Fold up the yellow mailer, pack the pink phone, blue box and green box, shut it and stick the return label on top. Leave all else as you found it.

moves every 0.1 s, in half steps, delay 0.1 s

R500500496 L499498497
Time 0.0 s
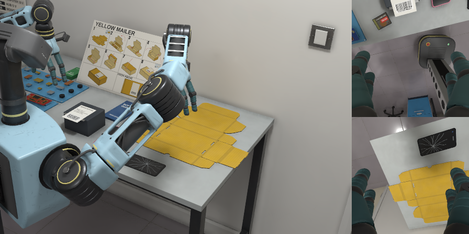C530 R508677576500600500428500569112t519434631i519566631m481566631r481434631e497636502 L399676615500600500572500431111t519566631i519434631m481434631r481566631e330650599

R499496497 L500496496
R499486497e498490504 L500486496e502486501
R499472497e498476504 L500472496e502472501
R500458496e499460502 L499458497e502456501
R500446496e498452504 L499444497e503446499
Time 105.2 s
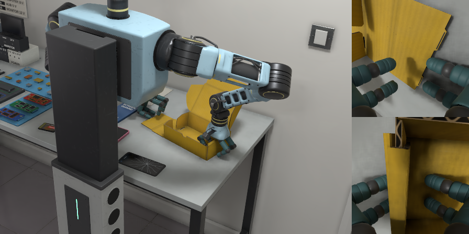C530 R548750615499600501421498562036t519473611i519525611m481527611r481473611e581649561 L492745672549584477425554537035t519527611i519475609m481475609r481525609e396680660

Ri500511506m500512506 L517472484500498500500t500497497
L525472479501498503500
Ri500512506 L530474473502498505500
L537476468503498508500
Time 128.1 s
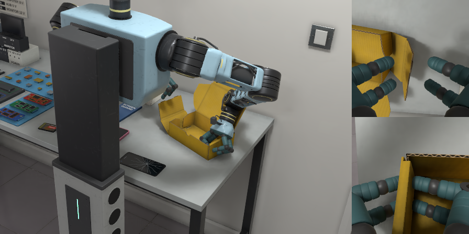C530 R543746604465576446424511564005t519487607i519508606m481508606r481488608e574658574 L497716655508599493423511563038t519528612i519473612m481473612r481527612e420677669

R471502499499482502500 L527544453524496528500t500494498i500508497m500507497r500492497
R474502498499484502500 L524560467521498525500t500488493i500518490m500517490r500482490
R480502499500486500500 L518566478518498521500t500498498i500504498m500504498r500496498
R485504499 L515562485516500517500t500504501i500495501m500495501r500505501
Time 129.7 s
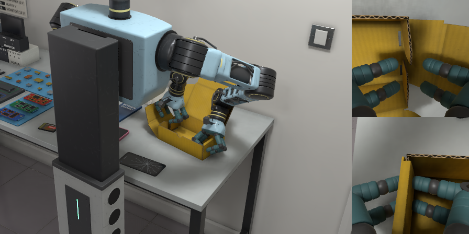C530 R538746604472576442417511554005t519487607i519508606m481508606r481487608e572659578 L504737648483598514424479562027t519522609i519479609m481479609r481521609e439680660

L498532499t500495500i500505500m500505500
L498520499t500495500i500505500m500505500r500495500
Lt500495500i500505500m500505500r500495500
Lt500495500i500505500m500505500r500495500
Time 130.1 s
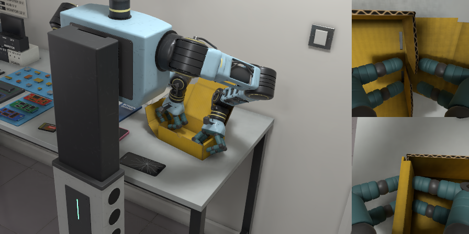C530 R538746604472576442417511554005t519487607i519508606m481508606r481487608e572659578 L504742648483598514425479562015t519515609i519484609m481485609r481516609e439681659

L497500501t500495500i500505500m500505500r500495500
Lt500495500i500505500m500505500r500495500
Lt500495500i500505500m500505500r500495500
Lt500495500i500505500m500505500r500495500
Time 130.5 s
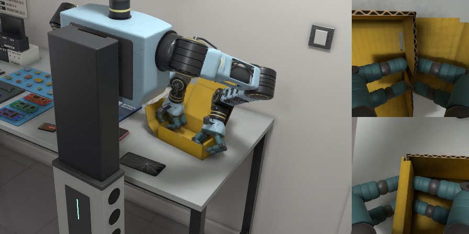C530 R538746604472576442416511554005t519487607i519508606m481508606r481487608e572659578 L504743648484598514425479562003t519510609i519490609m481490609r481510609e439681659

L498500499t500499500i500505500m500503500r500498500
L501504498t500497497i500505496m500505496r500495496
L502510496t500494494i500510491m500510491r500490491
L502516496t500490491i500513487m500514487r500486487
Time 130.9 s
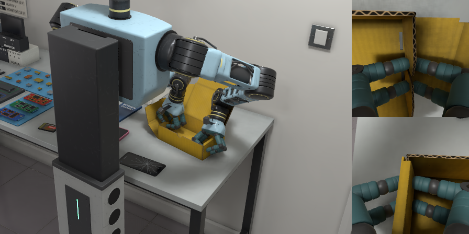C530 R538746604472576442417511554005t519487607i519508606m481508606r481487608e572659578 L504743648484598514424479562000t519508609i519493609m481493609r481508609e439681659

L502518496r500487489
L499518497t500492494i500511491m500512491
L498518499m500511492
Lt500492494i500512491m500511491
